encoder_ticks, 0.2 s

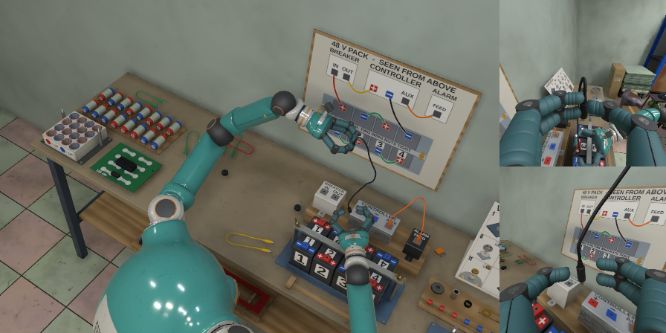R joints 88 61 -62 103 -105 -6 -98, 608 21 266, 46 88 12, 83 -48 30, 33, tips 0 -25 129, 12 25 130, -12 25 130. L joints 117 62 -36 87 -83 59 -82, 576 42 541, 56 -80 -23, -82 -58 0, 3, tips 0 12 129, 12 -6 130, -12 -9 132. Torso joints 422. Base. Camera -237 -764 1603, 35 59 -73, 89 -46 5
3047,2741,1346,3224,851,1982,934,33,0,-25,129,12,25,130,-12,25,130,3383,2753,1638,3040,1107,2718,1112,3,0,12,129,12,-6,130,-12,-9,132,422,0,0,2048

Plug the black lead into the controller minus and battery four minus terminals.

3048,2729,1352,3214,853,1990,930,27,0,-23,129,12,21,130,-12,21,130,3383,2753,1638,3040,1107,2718,1112,0,0,-11,111,12,13,116,-12,14,116,422,0,0,2048
